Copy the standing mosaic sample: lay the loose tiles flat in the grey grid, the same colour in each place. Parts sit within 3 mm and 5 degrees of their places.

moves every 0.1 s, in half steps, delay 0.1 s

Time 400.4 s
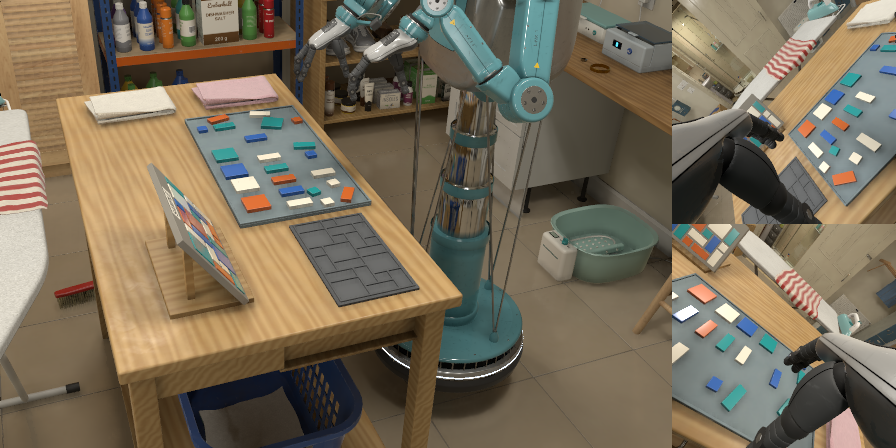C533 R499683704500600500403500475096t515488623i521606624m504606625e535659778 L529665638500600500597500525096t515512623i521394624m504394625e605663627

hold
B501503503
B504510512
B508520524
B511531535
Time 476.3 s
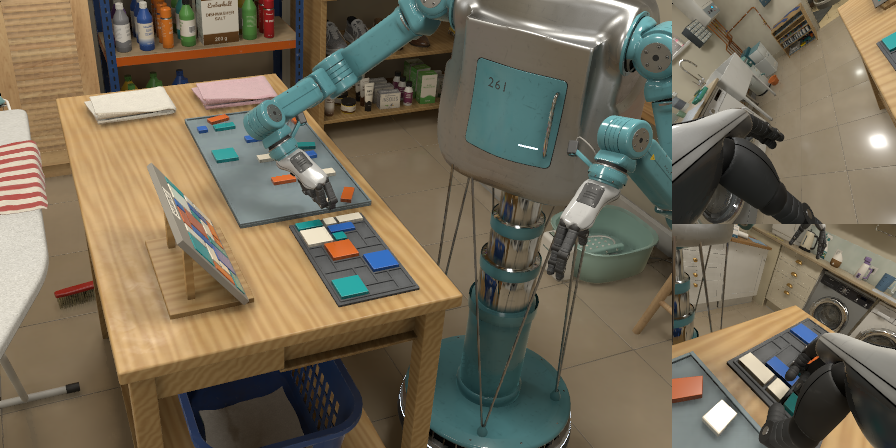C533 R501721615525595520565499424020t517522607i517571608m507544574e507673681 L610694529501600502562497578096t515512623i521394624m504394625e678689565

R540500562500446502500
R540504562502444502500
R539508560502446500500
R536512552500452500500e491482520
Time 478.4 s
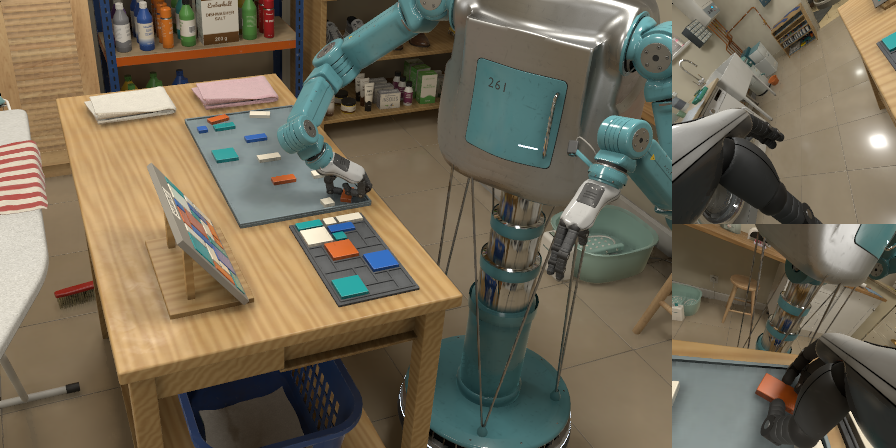C533 R515731638505595530599500483012t517527607i518564609m507544574e507670689 L610694529501600502562497578096t515512623i521394624m504394625e678689565

R500498500t500505498i501494497
R500484500m500500497
R498472498t500506497i501492497m500500497
R493470483500504500500m500500497
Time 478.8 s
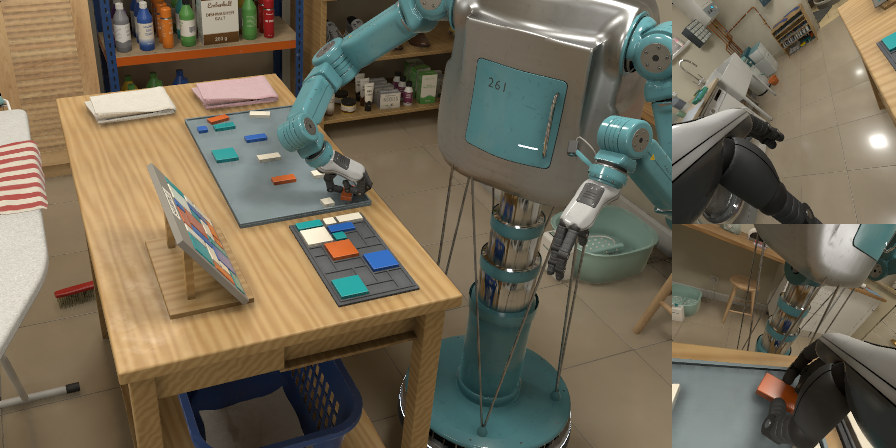C533 R515728638505595530599500483011t517528607i518564608m507544570e507669690 L610694529502600502562497578096t515512623i521394624m504394625e678689565

R485474462500510500500m500500497
R476478433500518500500
R467482410500526500500m500500497
R468486392500530500500
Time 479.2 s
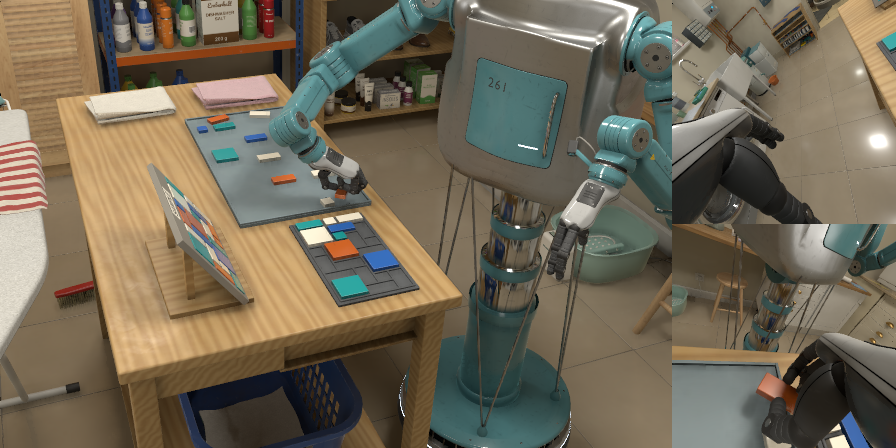C533 R511723628508595530596500473011t518528607i518564608m507544567e505670684 L610694529502600502562497578096t515512623i521394624m504394625e678689565

R472488381500534500500m500500497
R481490375500538500500
R489494374500540500500
R504498375498540502500m500501499
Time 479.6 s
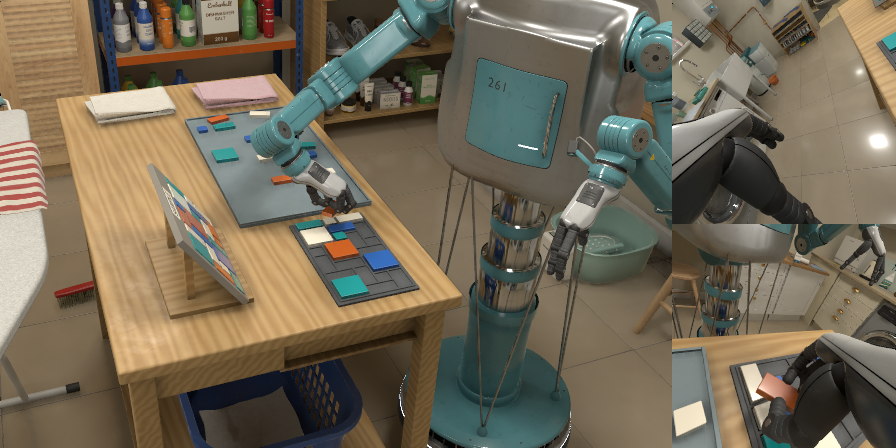C533 R506721599517595527585500447010t518528607i518564608m507544564e506672659 L610694529502600502562497578096t515512623i521394624m504394625e678689565

R516500377498542502500
R531502380498544502500
R544506384498544502500
R557510390498542502500
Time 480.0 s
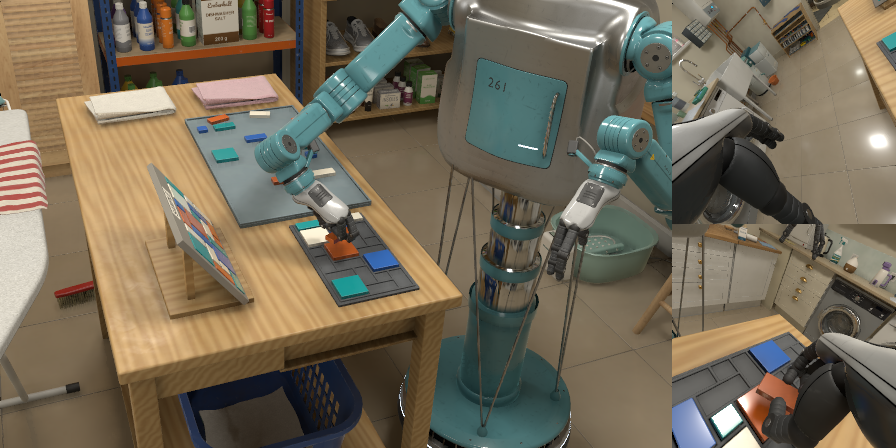C533 R511721577523595522567500426011t518528607i518564608m507545563e509673648 L610694529502600502562497578096t515512623i521394624m504394625e678689565

R567514398498542500500
R570516416498538500500
R567518435498530500500
R553522454498522500500
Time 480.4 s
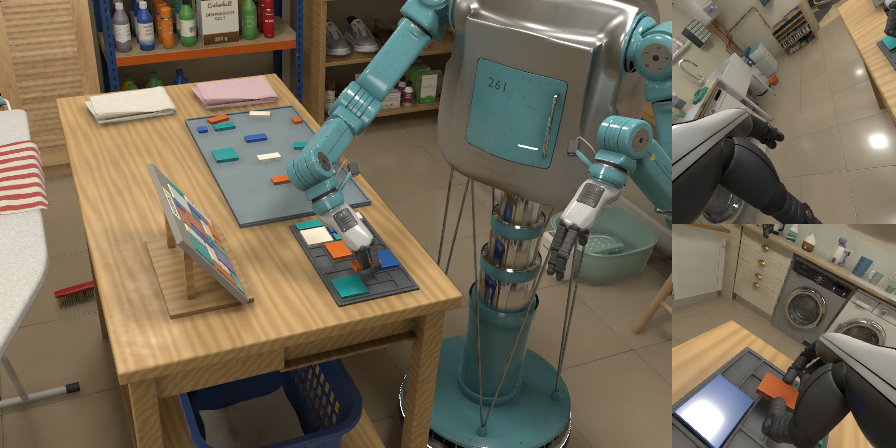C533 R525724557528595515545501410011t518528607i518564608m507545563e517676639 L610694529502600502562497578096t515512623i521394624m504394625e678689565

R535522471498514500500
R518514487498508500500
hold
hold
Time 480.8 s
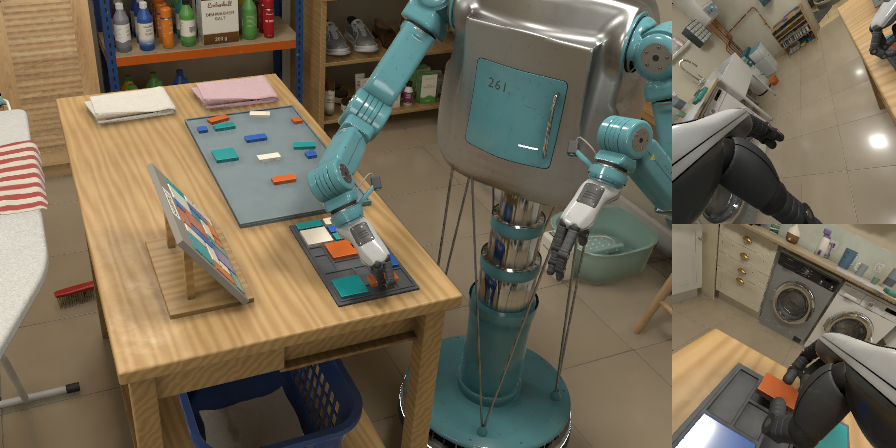C533 R531727551529595511536500407011t518528607i518564608m507545563e522679636 L610694529502600502562497578096t515512623i521394624m504394625e678689565

hold
R500508500502498500500
R500514500
R500514500
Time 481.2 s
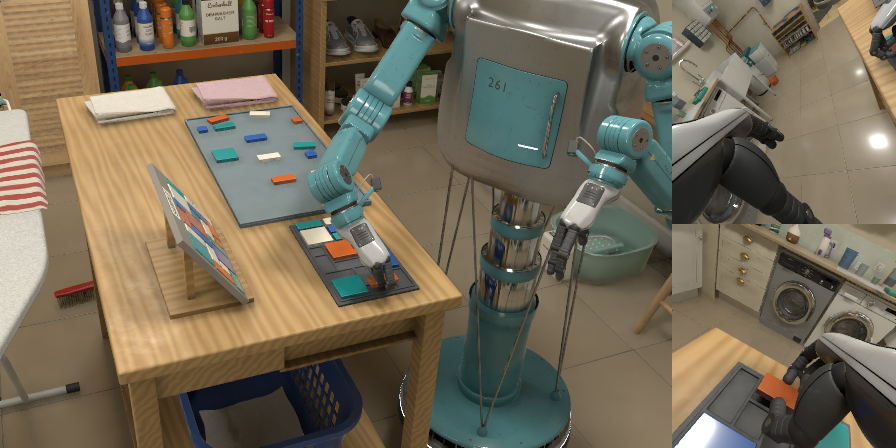C533 R531728551529595512537500407011t518528607i518564608m507545563e522679636 L610694529502600502562497578096t515512623i521394624m504394625e678689565

R498514502t500504498i501493497
R498512502t500501499i500498499
R500506500t500499500i500501500
Rt500498500
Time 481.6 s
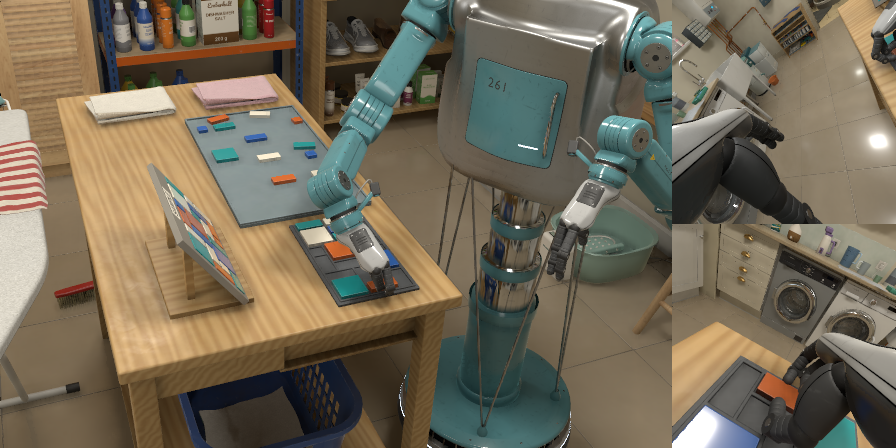C533 R531731552529595512537500407011t518528607i517564608m507545563e523679636 L610694529502600502562497578096t515512623i521394624m504394625e678689565

Rt500497500i500502500
R500502500i500502500
R500498500t499500500i500503500m500499502
R500486500t500501500i500501500m500499506
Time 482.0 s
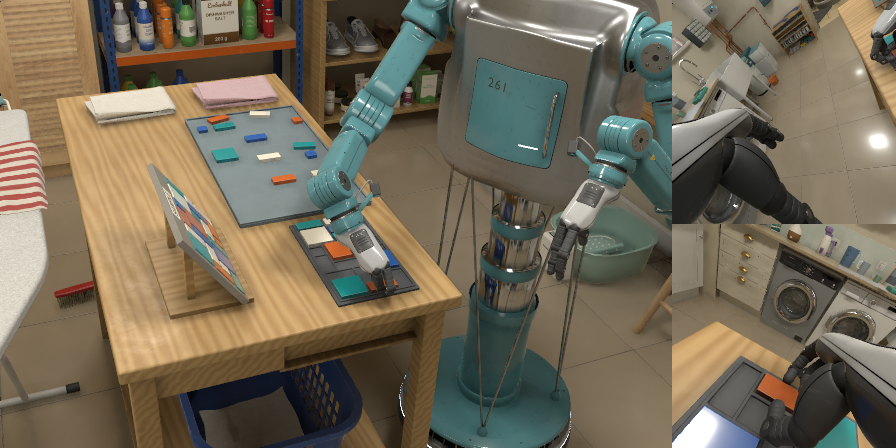C533 R531731551529595512537500407015t518525607i517566608m507545563e523679636 L610694529502600502562497578096t515512623i521394624m504394625e678689565

R498474502t499499500i499503500
R493472516502508500500t499497499i499504499m500500506
R488474533500518500500t500497500m500500505
R480480557500530500500t500498500m500500504
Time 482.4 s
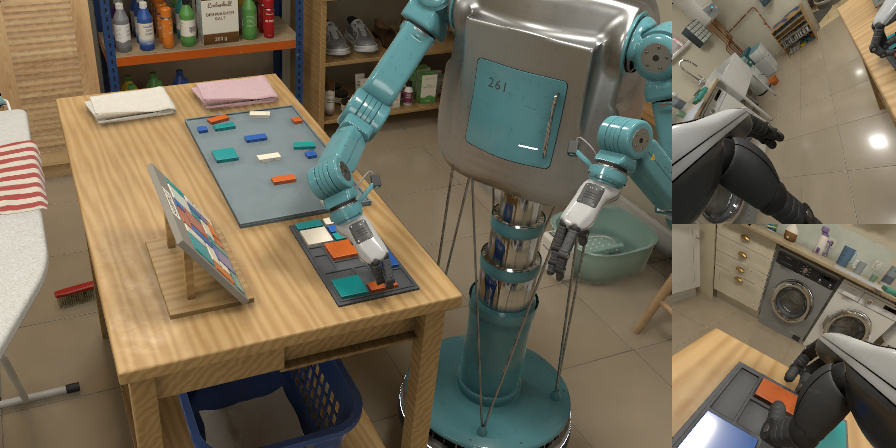C533 R530726553530595511533501406018t517524606i517570608m507544570e522679638 L610694529501600502562497578096t515512623i521394624m504394625e678689565

R473484576500542500500
R468488591500550500500m500500502
R465488598500552498500
R463492600500554498500
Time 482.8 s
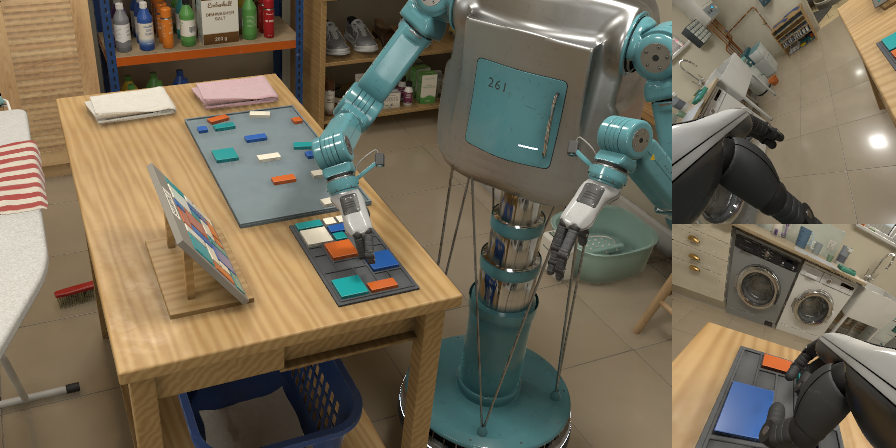C533 R524722570531595501502501400020t517523606i517571607m507544574e520685659 L610694529501600503562497578096t515512623i521394624m504394625e678689565

R464496602500556500500
R466498602500556500500
R465498600500554500500
R465502600502554500500
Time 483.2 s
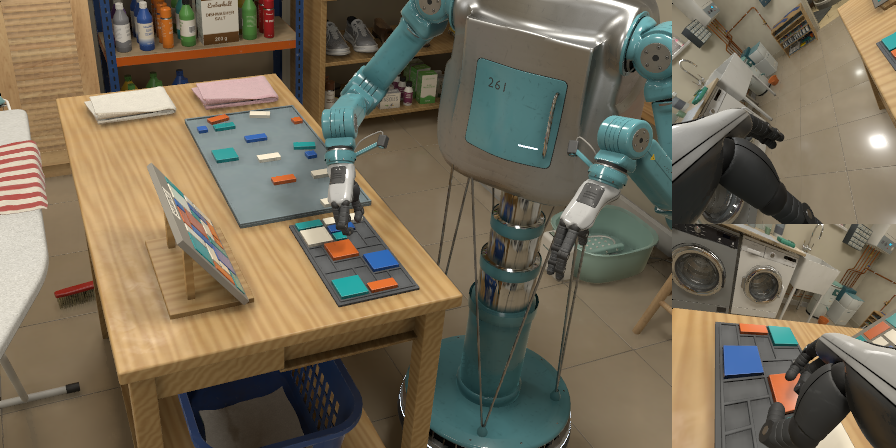C533 R517721591529595488462500407020t517523606i517571607m507544575e524685686 L610694529501600503562497578096t515512623i521394624m504394625e678689565

R465506600502556500500
R465508600502556502500
R465510600500554502500
R470514589500550500500
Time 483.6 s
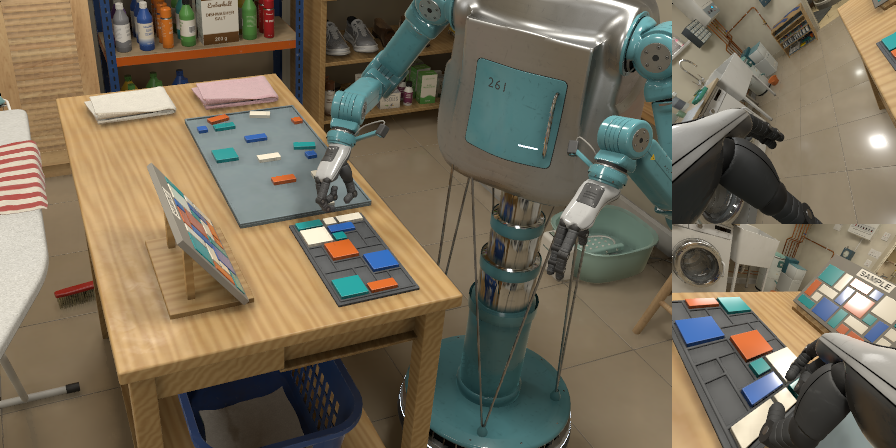C533 R509722611522595478429500429020t517523606i517571607m507544575e537683706 L610694529501600502562497578096t515512623i521394624m504394625e678689565

R473518576502544500500
R480520557502532500500
R487522539502522502500
R493516520
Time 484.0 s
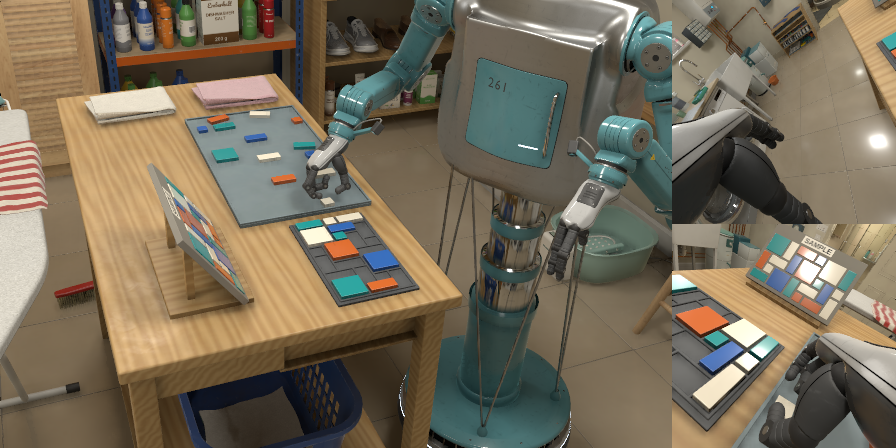C533 R504725626514595472412500453020t517523606i517571607m507544575e554681715 L610694529501600502562497578096t515512623i521394624m504394625e678689565

hold
R500502500500500500500
hold
hold
R500514500
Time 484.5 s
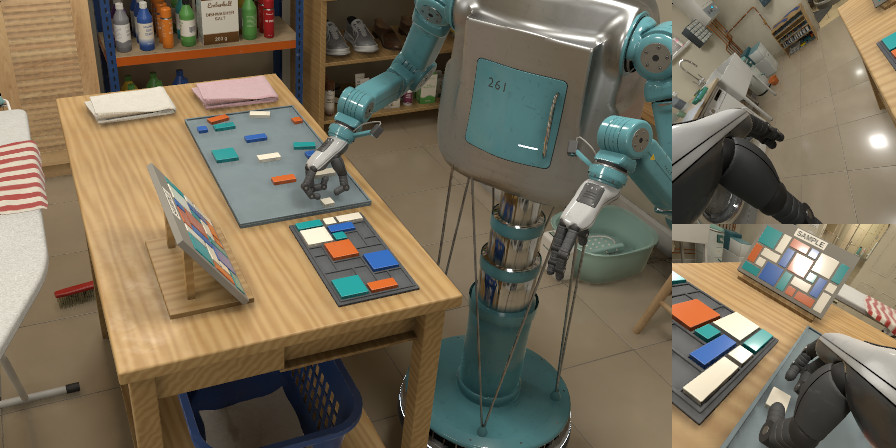C533 R503726627514595472411500454020t517523606i517571607m507544575e555681715 L610694529502600502562497578096t515512623i521394624m504394625e678689565

R498528500t500503500i500497500
R498524500t501505500i501495500
R500510500
Ri500495500
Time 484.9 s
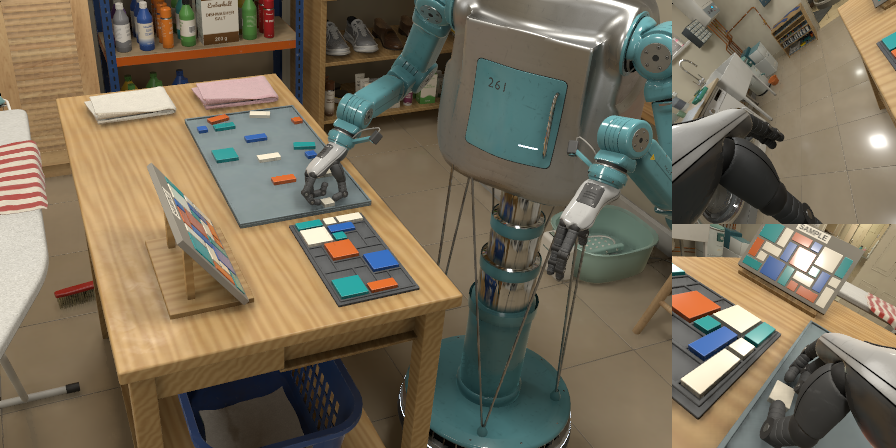C533 R503730627514595473411500454014t517527606i517567607m507544575e556682714 L610694529502600502562497578096t515512623i521394624m504394625e678689565

R500502500i500495500
Rt500502500i501495500
Rt499498500i500499500
Rt499501499i500498499m500500498
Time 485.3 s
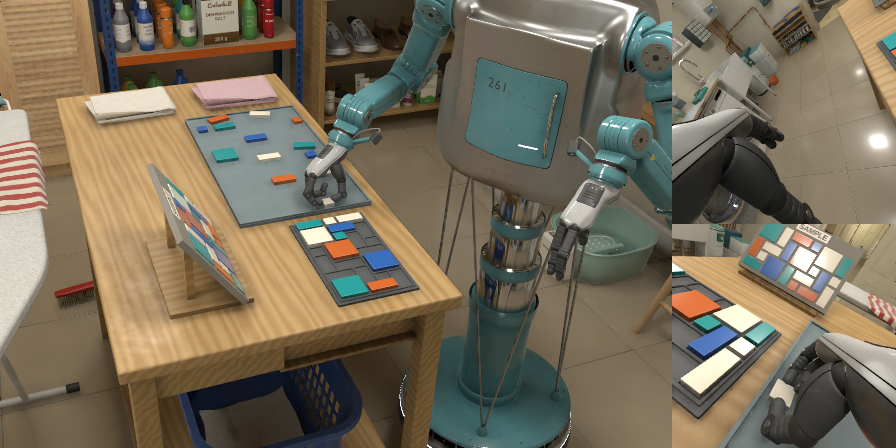C533 R503731627514595472411500454011t518528607i518564608m507544575e556682714 L610694529501600502562497578096t515512623i521394624m504394625e678689565

R500498500t500504498i501496498m500500497
R500484500t500506498i501495498m500500497
R502470498t501506498i501493497m500500497
R506468487500504500500t501506498m500500497
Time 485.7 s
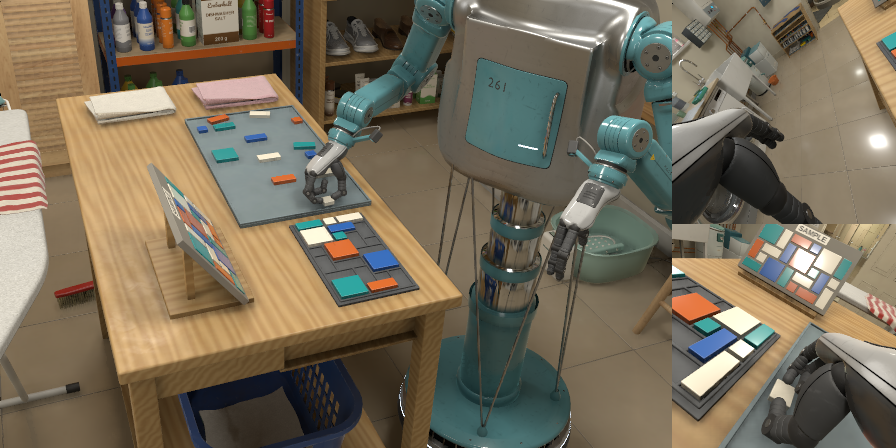C533 R503728627514595472411500454011t517528606i518564608m507544571e556682715 L610694529502600502562497578096t515512623i521394624m504394625e678689565

R513472471500510500500m500500497
R524476445500510500500m500500497
R533480423500508500500
R538486408500506500500m500500497
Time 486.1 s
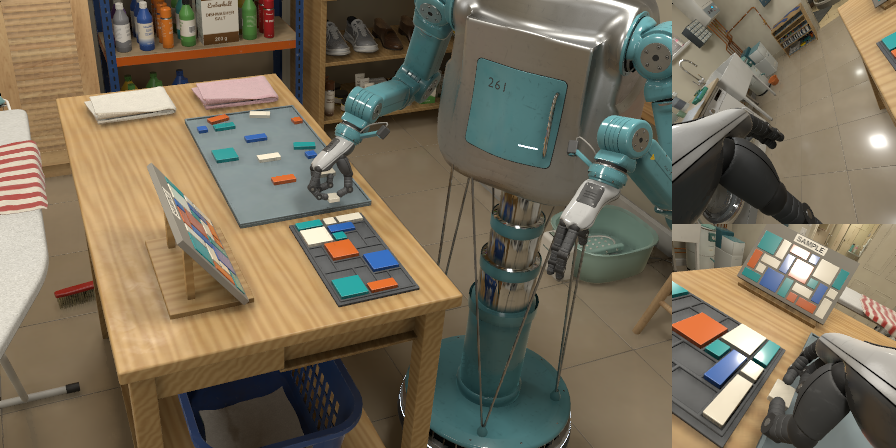C533 R507723619512595472409500460011t518528607i518564608m507544568e558686709 L610694529502600502562497578096t515512623i521394624m504394625e678689565

R542488399500504500500
R544492394500504500500m500500497e491532406
R543496392e470522414
R544500394e457514418
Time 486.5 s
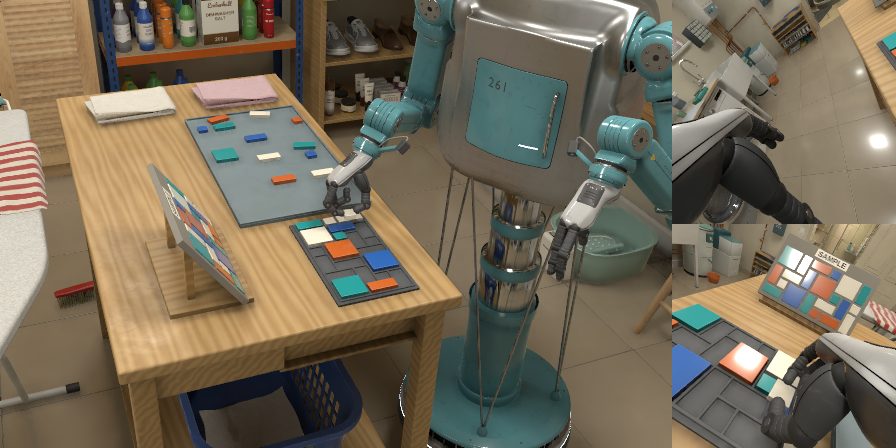C533 R516721597511595471407500463010t518528607i518564608m507544564e559695689 L610693529502600502562497578096t515512623i521394624m504394625e678689565

R544504394t499506497m500501499e450506418
R544508394e446500416
R542510399500502498500e450494414
R538514410e457490420
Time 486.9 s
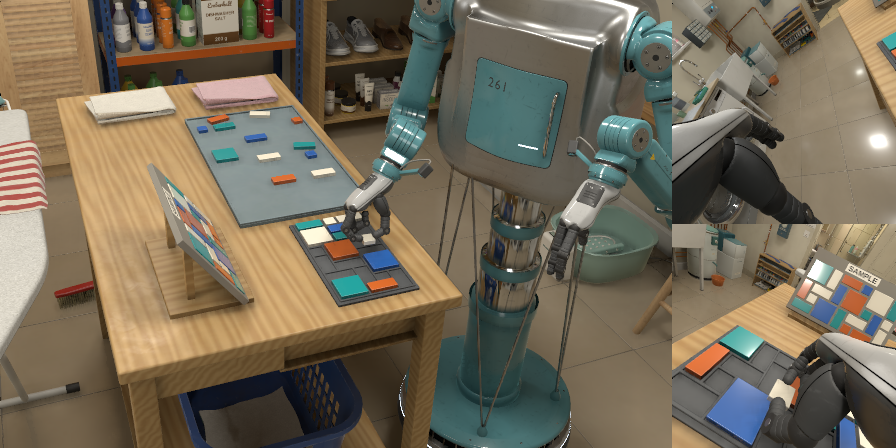C533 R525722575511595472407500463011t518528607i518564608m507545563e549697671 L610694529502600502562497578096t515512623i521394624m504394625e678689565

R531516423e465486433
R522520445e473486452
R514520465e478490471
R507514484e486494488
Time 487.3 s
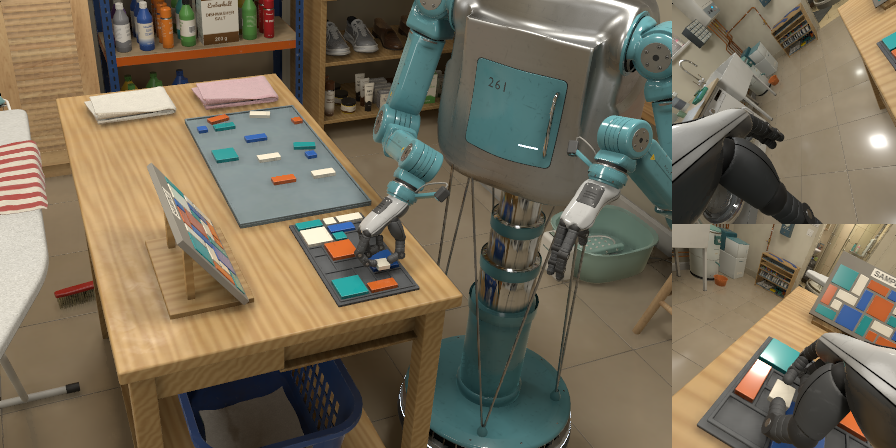C533 R531726560511595472407500464011t518528607i518564608m507545563e542694656 L610694529502600502562497578096t515512623i521394624m504394625e678689565

hold
R500500500
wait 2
R500506502500498500500
R499512504500496500500
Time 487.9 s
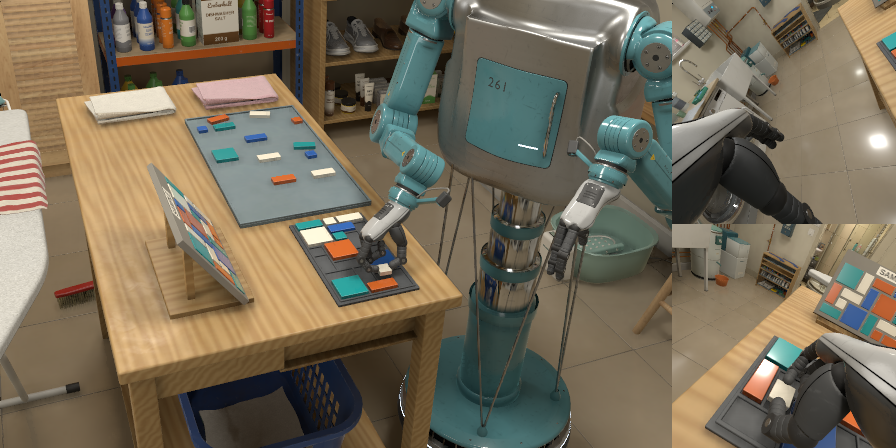C533 R531727559511595471407500464011t518528607i518564608m507545563e540694654 L610694529501600502562497578096t515512623i521394624m504394625e678689565

R499516504
R500514502t500505498i501494498
R500510500t500502499i500498499
R500506500t500499500i500501500
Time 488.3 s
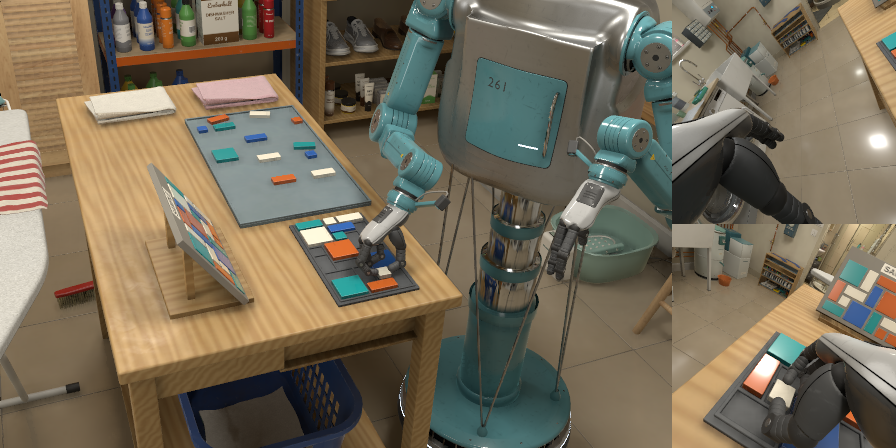C533 R531730560512595472407500462011t518528607i518564608m507545563e540694656 L610694529502600502562497578096t515512623i521394624m504394625e678689565

R500504500t500498500
Rt500497500i500502500
Ri500502500
R500498500i500503500m500500501
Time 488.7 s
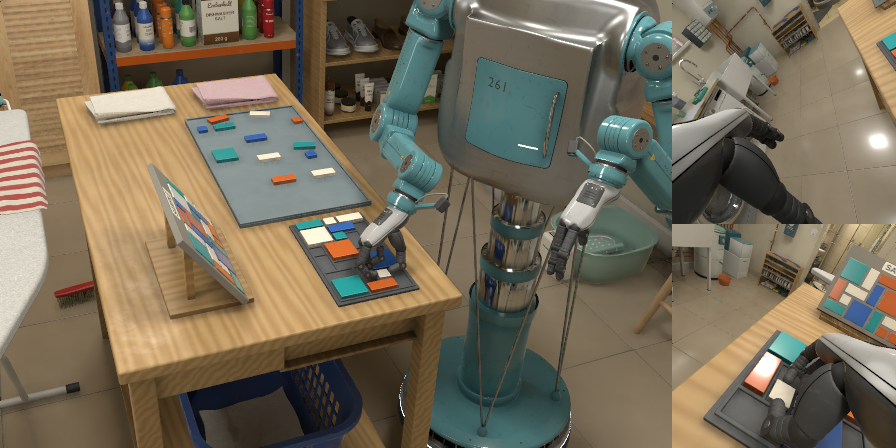C533 R531731560512595472407500462013t518526607i518565608m507545563e540694656 L610694529501600502562497578096t515512623i521394624m504394625e678689565

R500486500t500501500i500502500m500499505
R496472503t499499500i499503500m500498507
R483472509500506502500t499497499i499504499m500499507
R467478520502512502500m500500506
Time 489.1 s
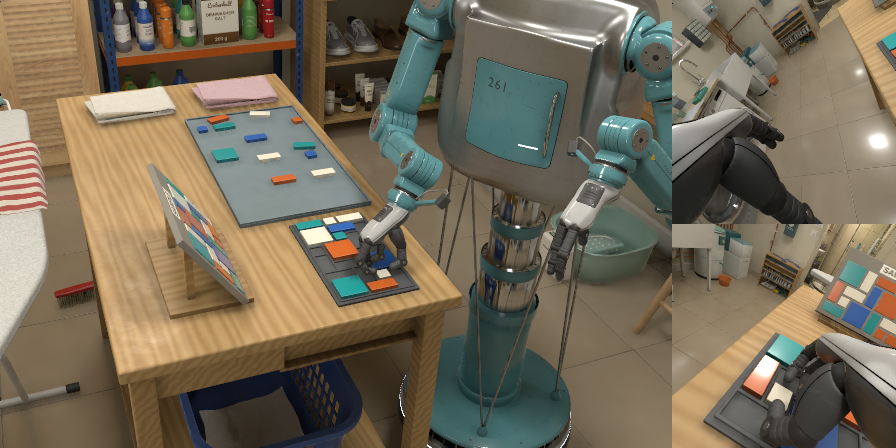C533 R531728560512595472407500462015t518526607i517568608m507543568e540694655 L610694529502600502562497578096t515512623i521394624m504394625e678689565

R445482534502522500500
R426484550500532500500e483498528
R414488563500538500500e480498534
R409490571500542500500e484498535
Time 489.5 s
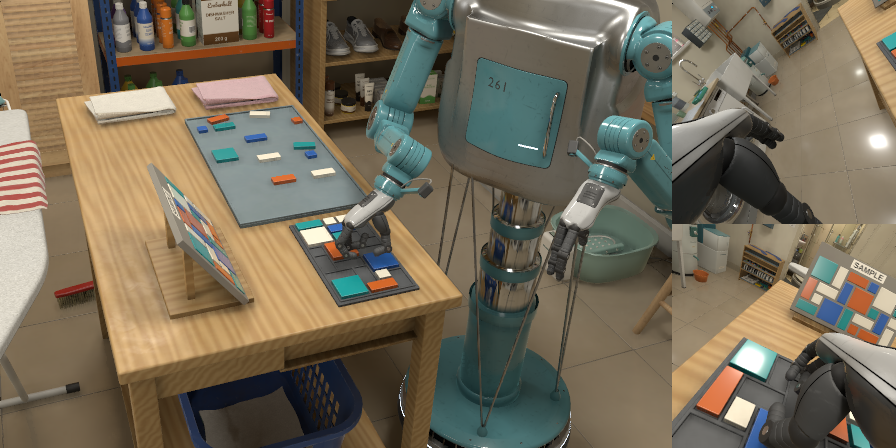C533 R520724567507595471403500477020t517523606i517571607m507543573e537693659 L610694529501600502562497578096t515512623i521394624m504394625e678689565

R410492577500546500500e488498535
R415492581500546502500e492498534
R422494585500546502500m500500501e494498534
R427496589500548502500e498498533
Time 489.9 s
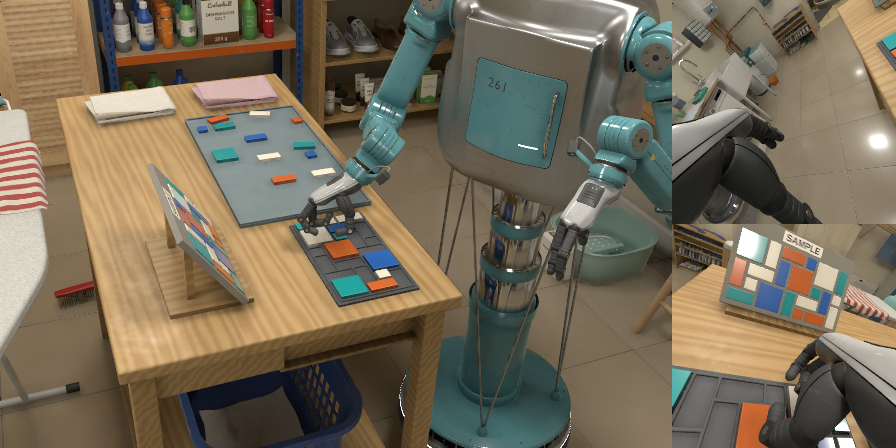C533 R499721585496595469401500513020t517523606i517571607m507543574e534693669 L610694529501600502562497578096t515512623i521394624m504394625e678689565

R434498593500550500500e500498533
R441500598502550500500
R449500601502550502500
R456502604500548502500
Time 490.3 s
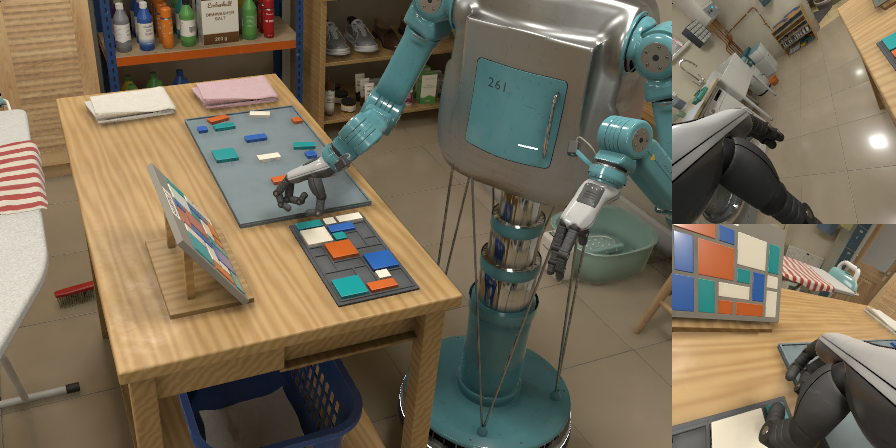C533 R486721603487595472410501543020t517523606i517571607m507543574e534693674 L610694529501600502562497578096t515512623i521394624m504394625e678689565

R465504606500548500500e511498537
R471506609502550500500e511498537
R480508611502550500500
R488510610500548502500
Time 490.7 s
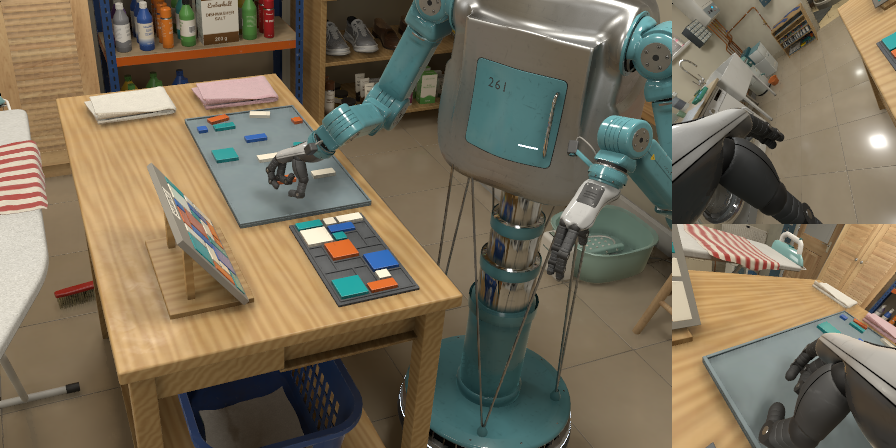C533 R478722626478595478431501572020t517523606i517571607m507543574e537692682 L610694529501600502562497578096t515512623i521394624m504394625e678689565

R496512600500542502500
R499512586502536500500
R501514563502526500500
R502518542502518500500e511498516
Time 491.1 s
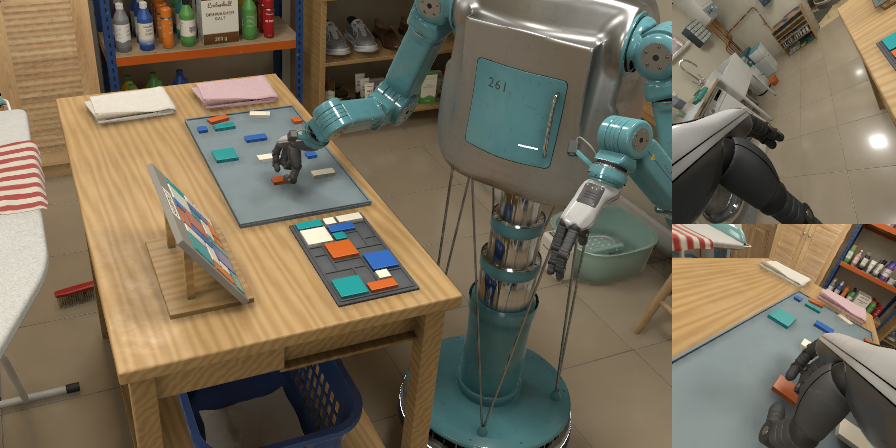C533 R476724647472595486456501590020t517523606i517571607m507543574e543693689 L610694529501600502562497578096t515512623i521394624m504394625e678689565

R502512522
hold
R500500500
hold
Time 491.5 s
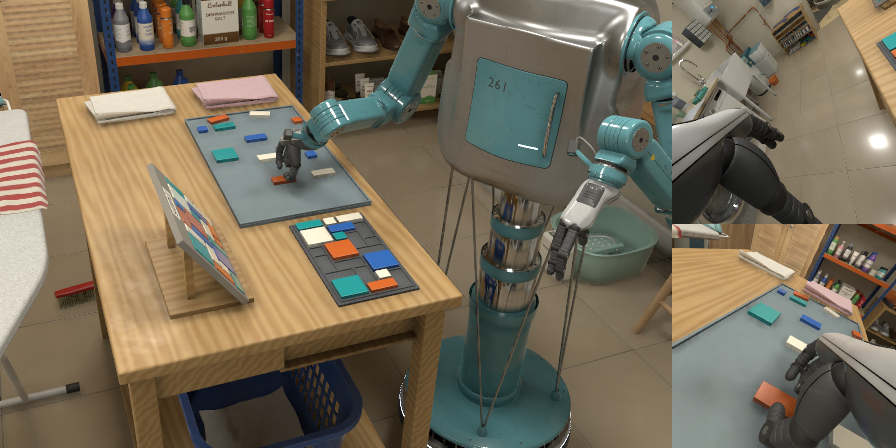C533 R476726653471595489464500593020t517523606i517571607m507543574e544692691 L610694529501600502562497578096t515512623i521394624m504394625e678689565

hold
R500516500500502500500
R502530500t500502500i500498500
R502524500t500505500i500496500
R500510500i500496500
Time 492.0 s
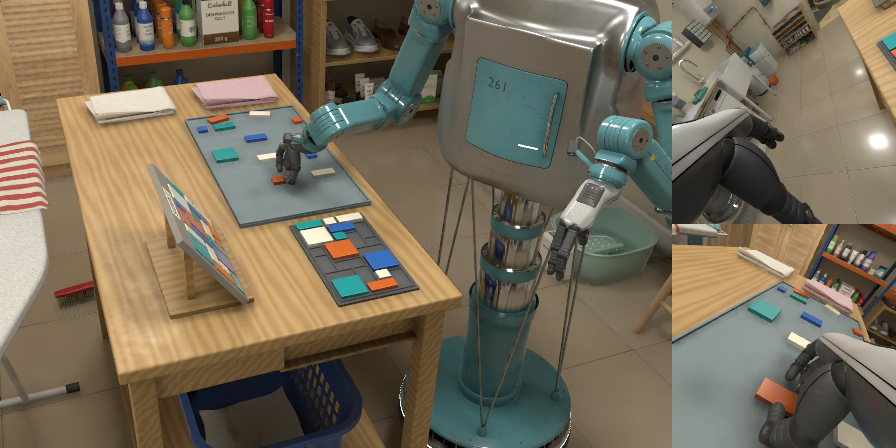C533 R476729653471595489464500593019t517523606i517571607m507543574e545693690 L610694529502600502562497578096t515512623i521394624m504394625e678689565

Ri500496500
Ri501496500
Rt501501500i501496500
Rt501502500i501496500
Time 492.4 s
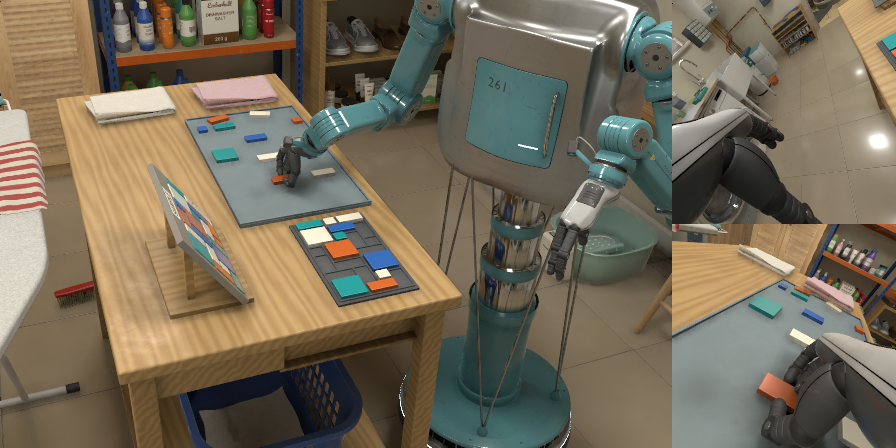C533 R476731653471595489464500593012t517527606i517566607m507543574e546693690 L610694529502600502562497578096t515512623i521394624m504394625e678689565

Rt500499500i500499500
R500498500t500502499i500498499m500500498
R500486500t500504498i500496498m500500497
R502472500500498500500t500505498m500500497
R509468492500492500500t500506498i501493498m500500497
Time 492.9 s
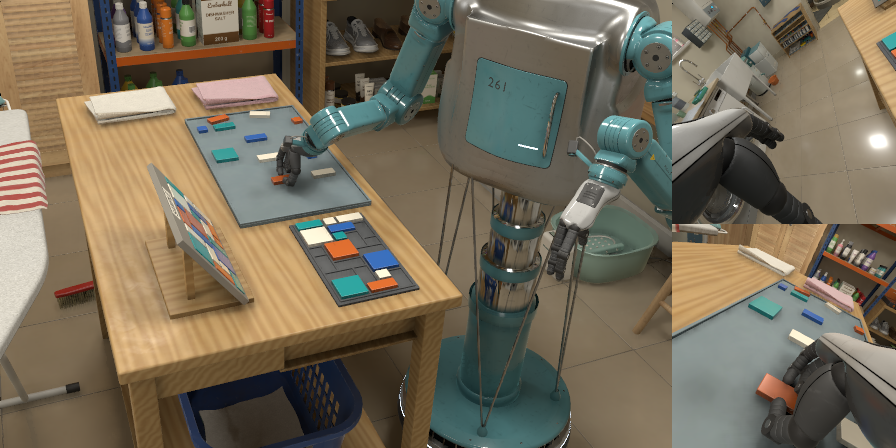C533 R476729653471595489464500593010t517528606i518564608m507544572e545693691 L610694529502600502562497578096t515512623i521394624m504394625e678689565

R517472483500484500500i501493497m500500497
R529478468500472500500t500506498m500500497e502492520
R539484458500462500500i501493497m500500497e503490528
R548488451500454500500
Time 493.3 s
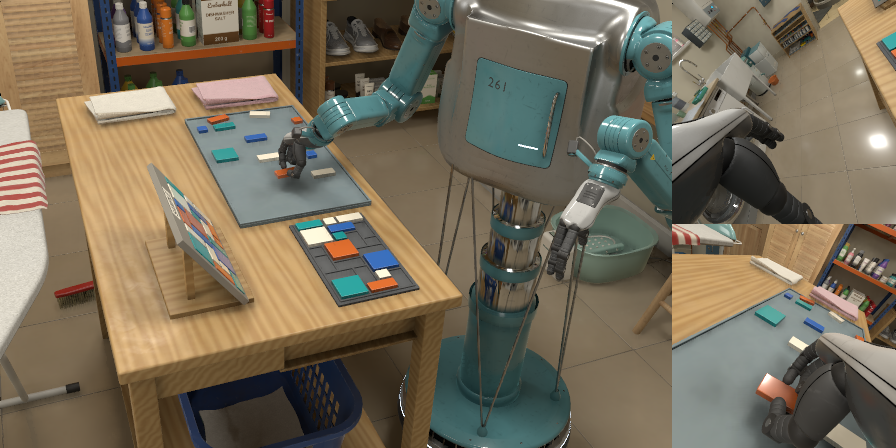C533 R480723649472595486453500589010t517528607i518564608m507544569e545692693 L610694529501600502562497578096t515512623i521394624m504394625e678689565

R551490444500450500500m500500497
R550490442500448500500
R551494444500448498500m500500497e494488525
R553496444500448498500e488486523
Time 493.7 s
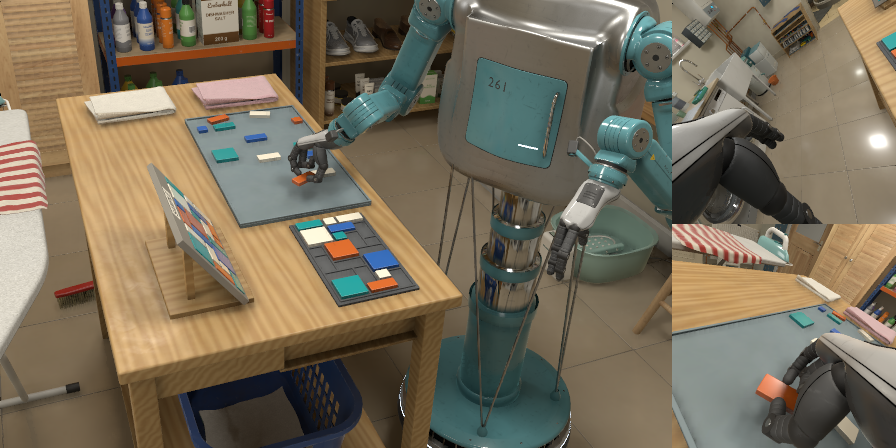C533 R491721638479595478426499567010t517528607i518564608m507544565e546690698 L610694529502600502562497578096t515512623i521394624m504394625e678689565

R552498442500448500500
R550500442498448500500m500501499
R550502442498448498500
R550506442500448498500
